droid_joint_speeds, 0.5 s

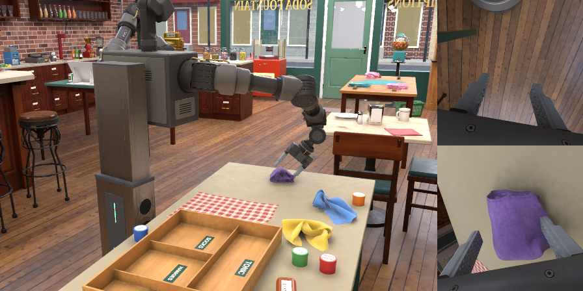R joints 80 49 -121 66 -62 47 -105, 442 -408 45, -34 54 -77, 41 -65 -64, 83. L joints 133 22 -146 132 -39 10 -173, 411 238 248, 0 0 -100, -7 100 0, 59. Torso joints 795. Base. Camera -1203 -1214 657, 79 56 -26, 58 -82 0

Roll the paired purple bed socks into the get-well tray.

[0.10, 0.21, 0.15, 0.57, 0.08, -0.83, 0.37, 0.09, 0.00, 0.00, 0.00, 0.00, 0.00, 0.00, 0.00, 0.46, 0.000, 0.000, 0.000, 0.000]
